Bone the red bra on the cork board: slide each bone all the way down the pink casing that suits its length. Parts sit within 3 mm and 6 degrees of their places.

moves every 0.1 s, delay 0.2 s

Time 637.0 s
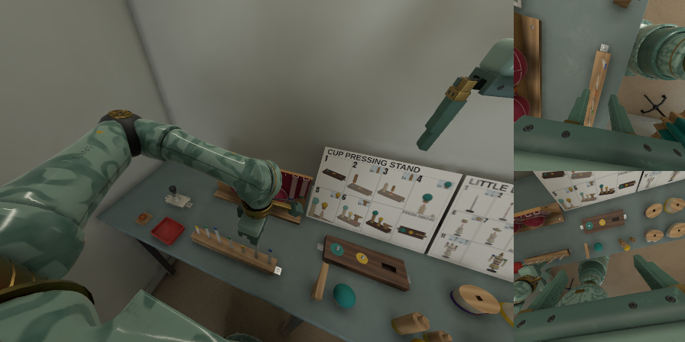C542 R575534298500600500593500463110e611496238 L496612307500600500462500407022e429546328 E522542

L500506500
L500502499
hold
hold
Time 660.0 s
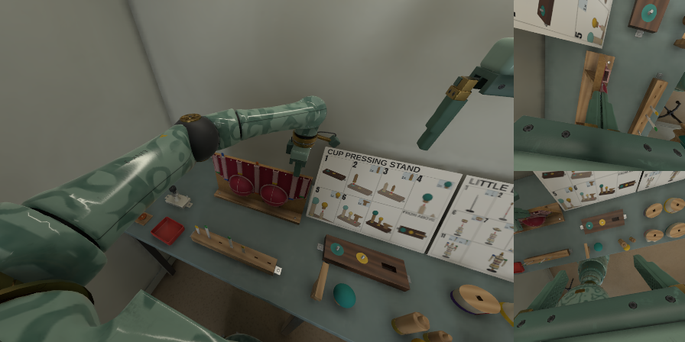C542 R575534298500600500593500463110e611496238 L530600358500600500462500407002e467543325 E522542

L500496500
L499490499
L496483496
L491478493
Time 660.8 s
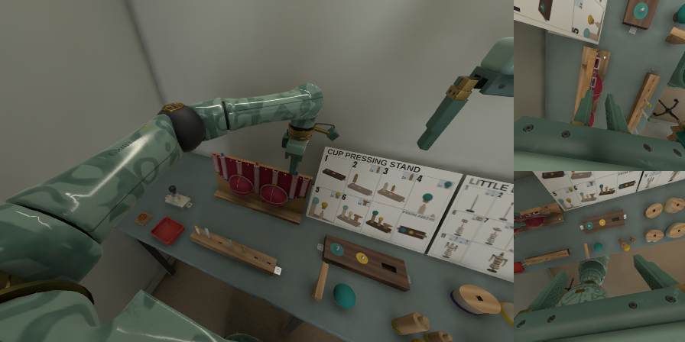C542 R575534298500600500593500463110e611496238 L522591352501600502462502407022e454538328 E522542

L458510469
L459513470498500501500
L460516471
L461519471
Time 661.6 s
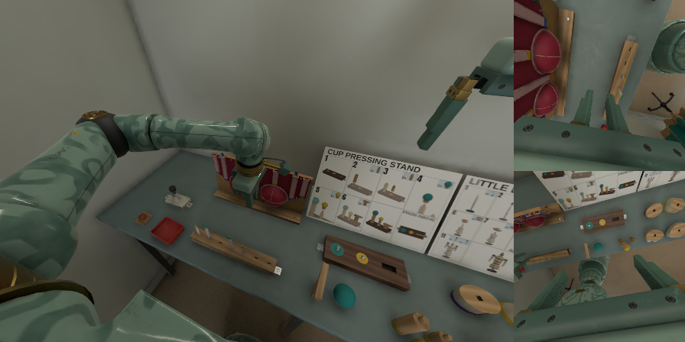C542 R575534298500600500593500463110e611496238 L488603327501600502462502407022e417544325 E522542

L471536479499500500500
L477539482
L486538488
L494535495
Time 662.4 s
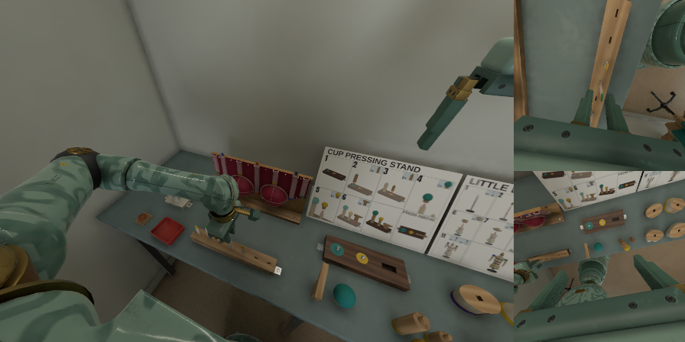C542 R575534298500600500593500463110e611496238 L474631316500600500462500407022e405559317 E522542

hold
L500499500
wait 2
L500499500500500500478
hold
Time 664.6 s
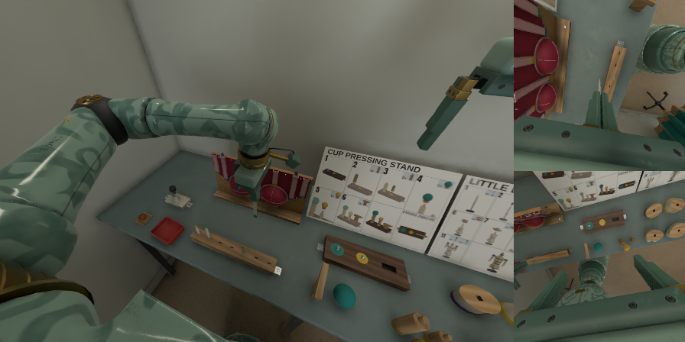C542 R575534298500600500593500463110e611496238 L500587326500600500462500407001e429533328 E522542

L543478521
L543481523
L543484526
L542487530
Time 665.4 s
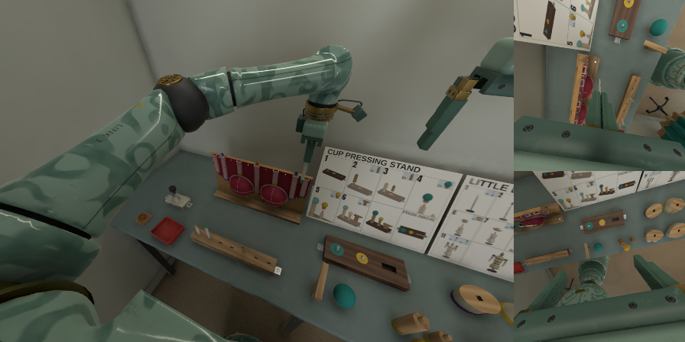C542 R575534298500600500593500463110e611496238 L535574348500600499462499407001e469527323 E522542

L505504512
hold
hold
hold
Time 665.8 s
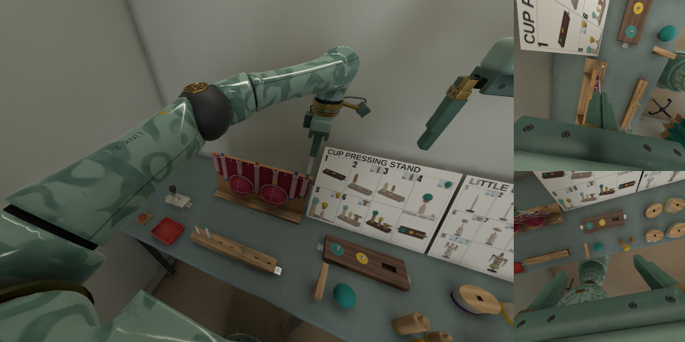C542 R575534298500600500593500463110e611496238 L538575353500600499462500407001e475528321 E522542

L499500500501499500500
hold
L500502501
L501504502
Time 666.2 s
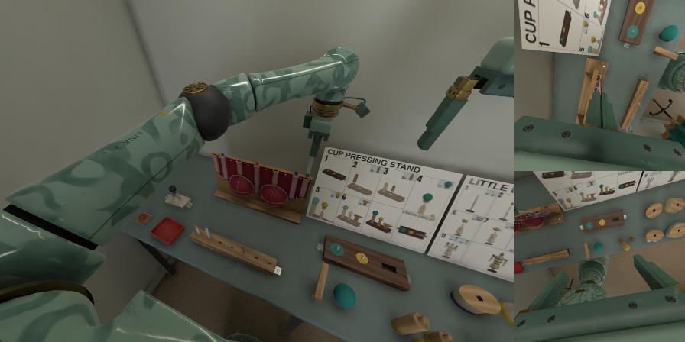C542 R575534298500600500593500463110e611496238 L538575354500600500463500407001e475528321 E522542

L501505501
L500505500
L499505500
L499505500
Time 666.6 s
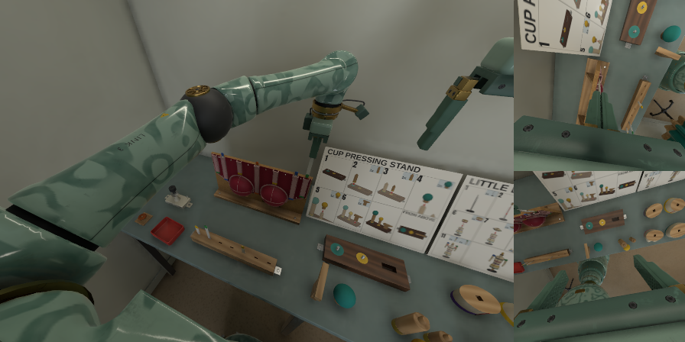C542 R575534298500600500593500463110e611496238 L539577354500600501463501407001e475530321 E522542

L500504500
hold
L500500499
hold
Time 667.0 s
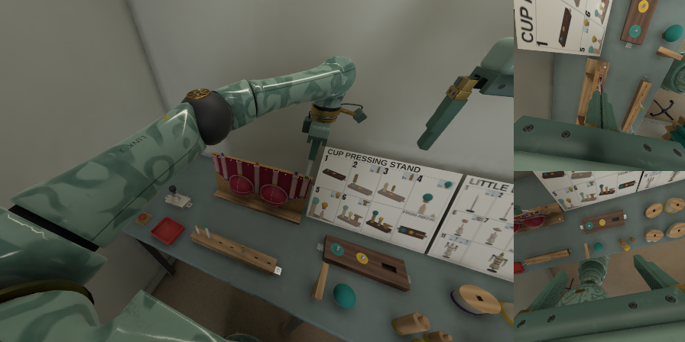C542 R575534298500600500593500463110e611496238 L538579354500600500463500407001e475531321 E522542

hold
L500510500
L500523500
L500534500
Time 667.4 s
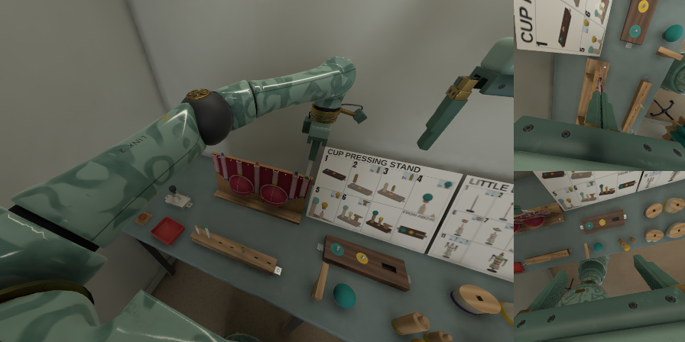C542 R575534298500600500593500463110e611496238 L539581355500600501463501407001e475532321 E522542

L500538500
L500533500500501499500
L500523500
L500514500
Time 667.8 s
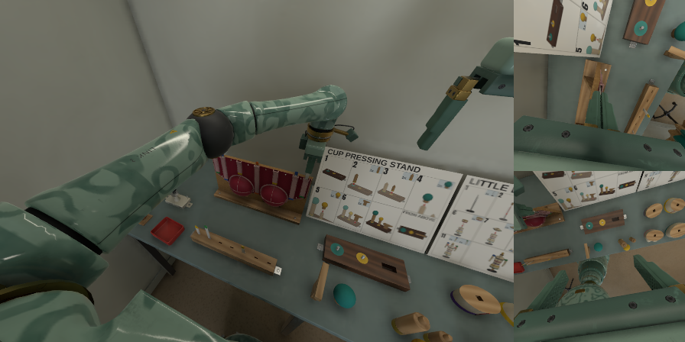C542 R575534298500600500593500463110e611496238 L539596354500600500463500407001e475541322 E522542

L500509500
hold
hold
hold
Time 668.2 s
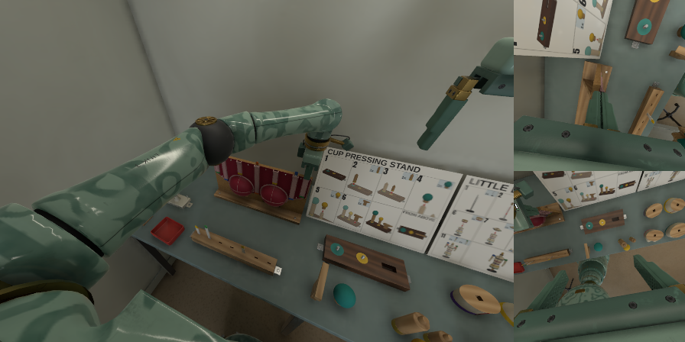C542 R575534298500600500593500463110e611496238 L539600355500600500462501407001e475543322 E522542

L500501500500500500521
L500499500
L500496500
L499490499
L494483497
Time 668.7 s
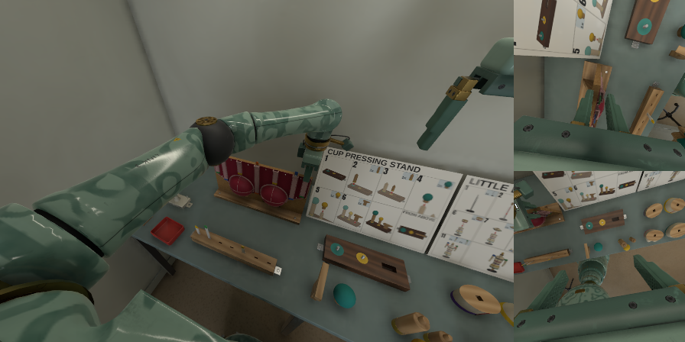C542 R575534298500600500593500463110e611496238 L539600355500600500462500407022e475543321 E522542

L487478495
L474482491
L460489487
L451496484e445492513
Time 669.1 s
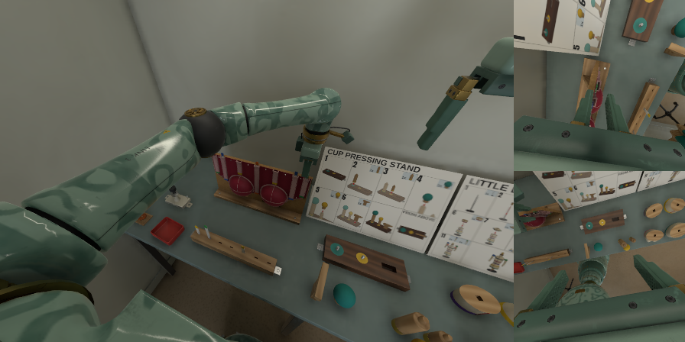C542 R575534298500600500593500463110e611496238 L533592352501600501462501407022e466539325 E522542

L448501482
L447506481
L447509482498500501500
L448511482
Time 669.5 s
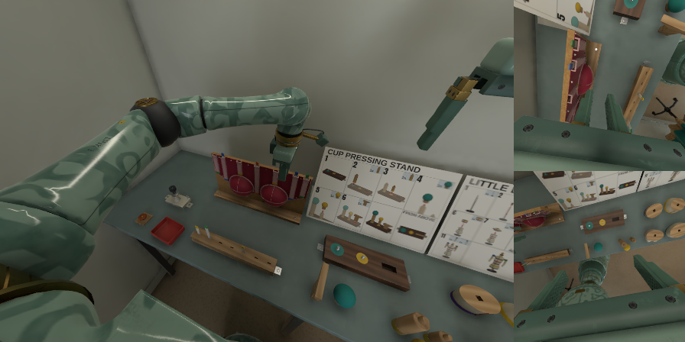C542 R575534298500600500593500463110e611496238 L511592345501600502462502407022e441537329 E522542

L449513482
L449515482
L450517482
L450520483
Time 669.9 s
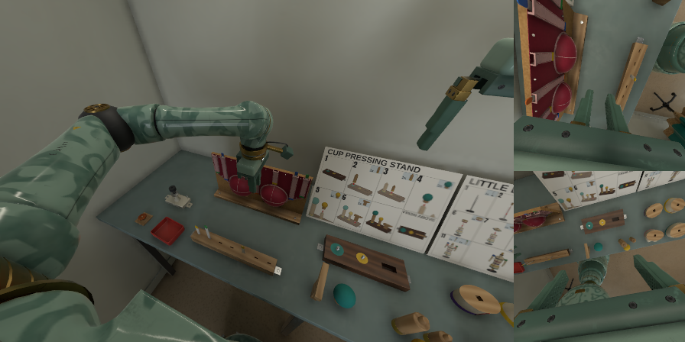C542 R575534298500600500593500463110e611496238 L489597338501600501462502407022e418540325 E522542

L451522484
L453525484
L456528485
L460533486499500500500
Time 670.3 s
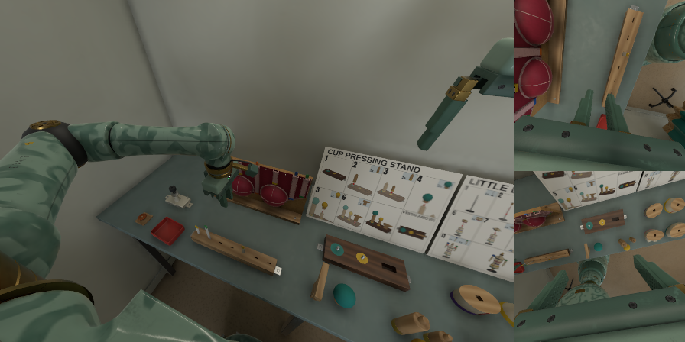C542 R575534298500600500593500463110e611496238 L468607330501600501462501407022e398545315 E522542

L466537488
L478538492
L489535496
L496527498
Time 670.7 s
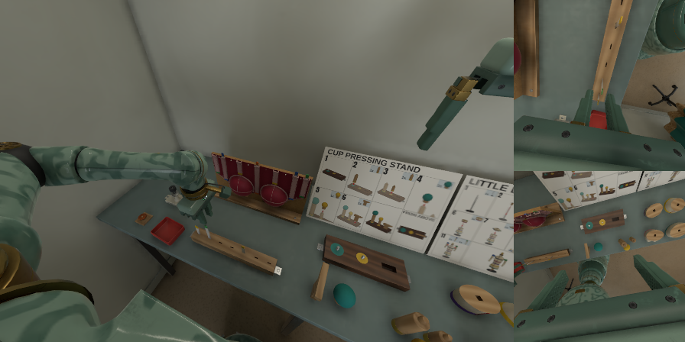C542 R575534298500600500593500463110e611496238 L454623325500600500462500407022e388550306 E522542

L499518499
L500508500
L500502500
hold
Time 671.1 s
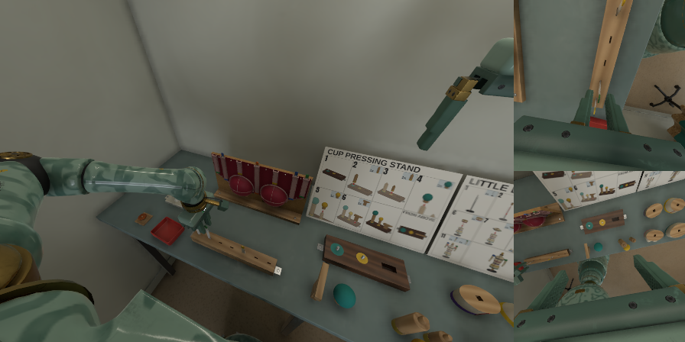C542 R575534298500600500593500463110e611496238 L453631325500600500462500407022e388553306 E522542

hold
L500499498
L499499497
hold
hold
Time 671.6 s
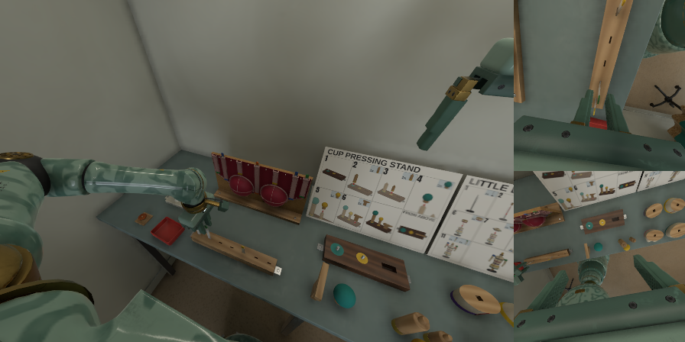C542 R575534298500600500593500463110e611496238 L453631324500600500462500407022e388553306 E522542

hold
L500500500500500500478
hold
hold
hold
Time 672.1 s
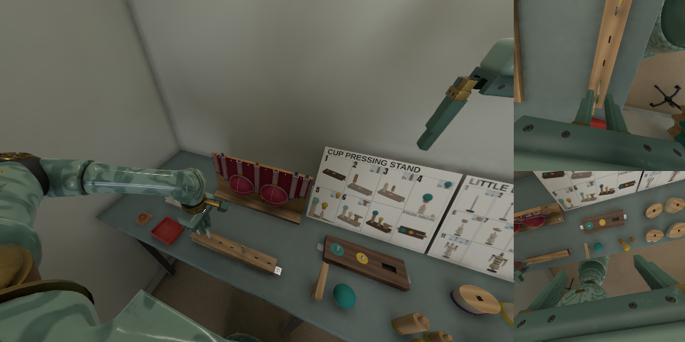C542 R575534298500600500593500463110e611496238 L452631324500600500462500407001e388553305 E522542

L500494499
L500484499
L499473500
L499464500
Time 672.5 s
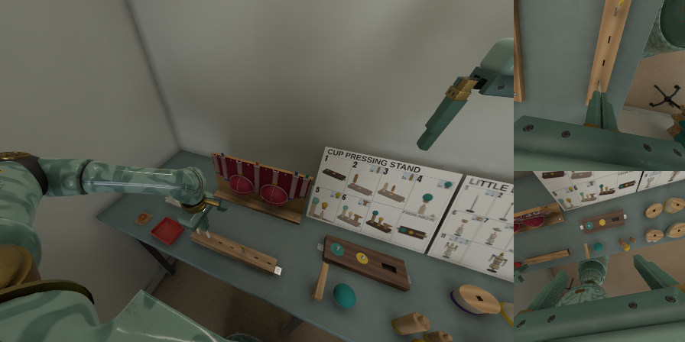C542 R575534298500600500593500463110e611496238 L452628324500600500462500407001e387551305 E522542

L499457504
L499453511
L497452519
L496453527
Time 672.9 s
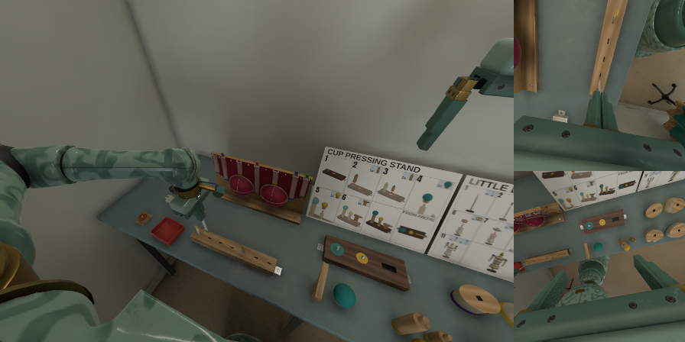C542 R575534298500600500593500463110e611496238 L452610326501600501462501407001e385545304 E522542

L497456533
L497460537
L497463540
L497466543
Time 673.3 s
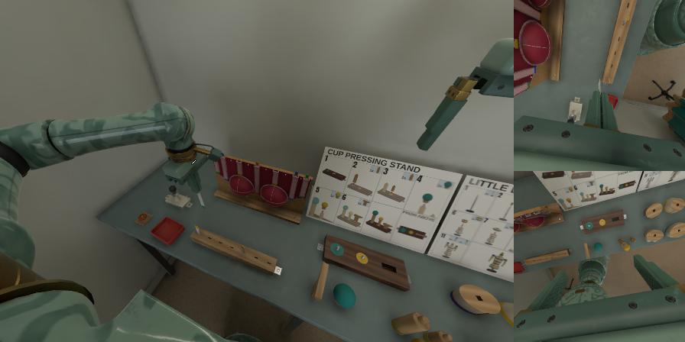C542 R575534298500600500593500463110e611496238 L450591340501600500462500407001e387540307 E522542

L498470546501500501500
L499475547
L501479549e528489519
L503484552
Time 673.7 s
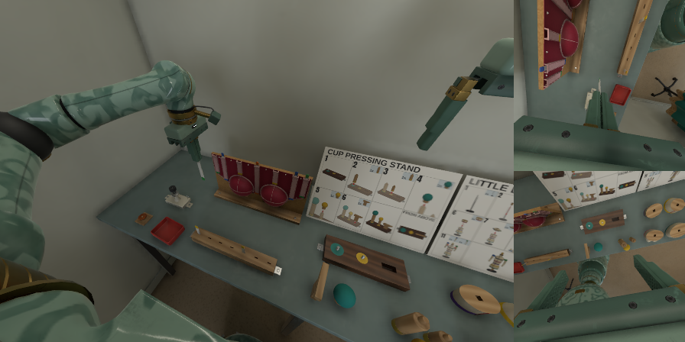C542 R575534298500600500593500463110e611496238 L449578360500600500462500407001e396535314 E522542

L505490549
L507497542
L507502533
L506504522
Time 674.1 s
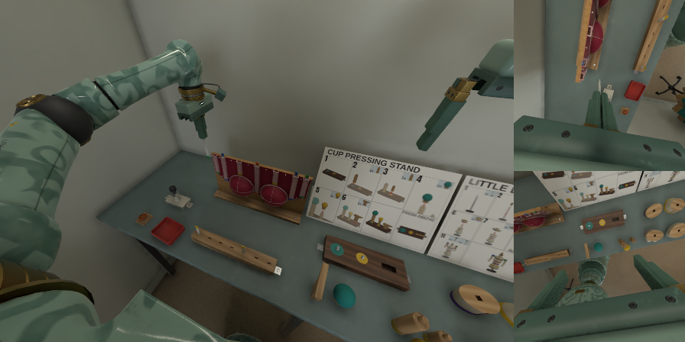C542 R575534298500600500593500463110e611496238 L451574381501600499462499407001e412533323 E522542

L504504512
hold
hold
hold
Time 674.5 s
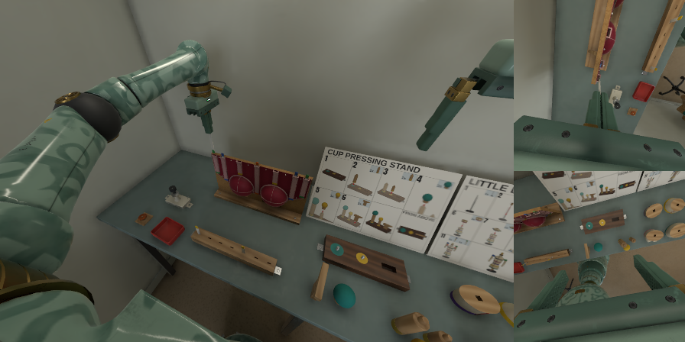C542 R575534298500600500593500463110e611496238 L453576387500600499462499407001e419533325 E522542

L500501500501499500500
L500503501
L499504502
L499505501
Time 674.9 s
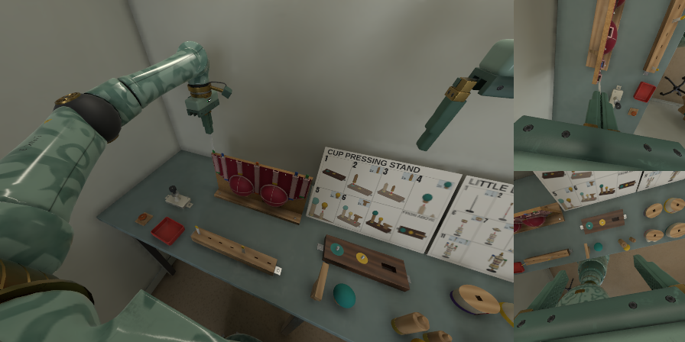C542 R575534298500600500593500463110e611496238 L453576387500600500463500407001e419534325 E522542

L500506500
L500505499
L500504499
hold
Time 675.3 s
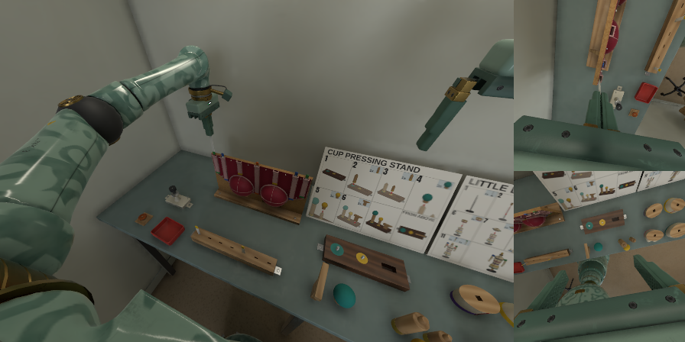C542 R575534298500600500593500463110e611496238 L453579388500600500463500407001e419535325 E522542

hold
hold
L500510500
L500523500
L500535500
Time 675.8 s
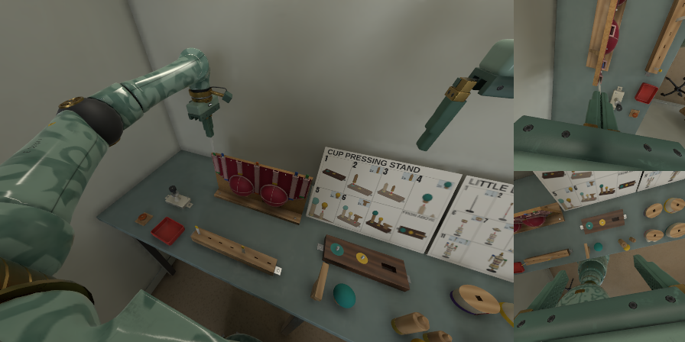C542 R575534298500600500593500463110e611496238 L453580388500600501463501407001e419536325 E522542

L500539500
L500533500
L501523500
L500515500
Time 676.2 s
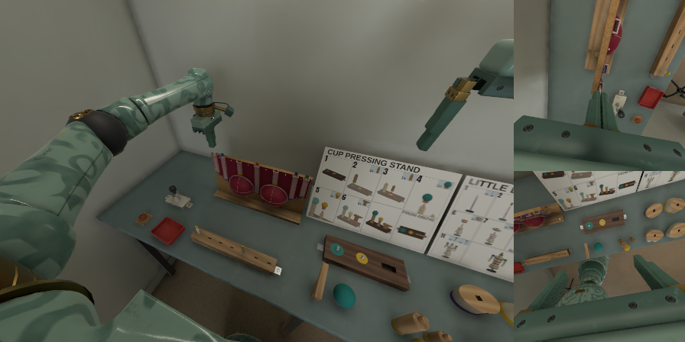C542 R575534298500600500593500463110e611496238 L453595388500600500463500407001e418544325 E522542

L500509500
hold
L500501499
hold
